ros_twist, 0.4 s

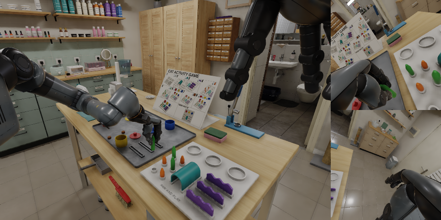R 649 -169 1264, 0 -1 -100, 100 0 0, 96, tips 17 -13 122, 29 106 123, 6 107 125, -18 107 121. L 512 242 948, 0 -1 -100, -70 -72 0, 5, tips 16 -37 122, 25 -59 125, 6 -57 124, -13 -42 56. Camera 493 -353 1319, 11 92 -38, 99 -12 -1

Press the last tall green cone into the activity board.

right_twist: {linear: {x: 0.000, y: -0.001, z: 0.000}, angular: {x: 0.00, y: 0.00, z: 0.00}}
right_gripper: {position: 0.096}
right_thumb: {thumb_x: 0.000, thumb_y: 0.000, thumb_z: 0.000}
right_index: {index_x: 0.000, index_y: 0.000, index_z: 0.000}
right_middle: {middle_x: 0.000, middle_y: 0.000, middle_z: 0.000}
right_ring: {ring_x: 0.000, ring_y: 0.000, ring_z: 0.000}
left_twist: {linear: {x: -0.006, y: -0.183, z: -0.014}, angular: {x: 0.00, y: 0.02, z: -0.40}}
left_gripper: {position: 0.000}
left_thumb: {thumb_x: 0.002, thumb_y: 0.000, thumb_z: 0.000}
left_index: {index_x: 0.000, index_y: 0.004, index_z: -0.002}
left_middle: {middle_x: 0.000, middle_y: 0.000, middle_z: 0.000}
left_ring: {ring_x: 0.000, ring_y: -0.002, ring_z: 0.000}
